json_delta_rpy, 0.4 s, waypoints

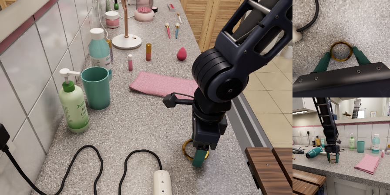R 280 440 13, 0 0 -100, 99 -15 0, 71. Camera -38 580 453, 76 -2 -65, 0 -100 3

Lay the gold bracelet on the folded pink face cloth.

{"arm": {"position": {"x": 16.3, "y": 4.5, "z": 33.0}, "rotation": {"roll": 0.4, "pitch": 0.0, "yaw": 0.0}, "grip": 0.61}}
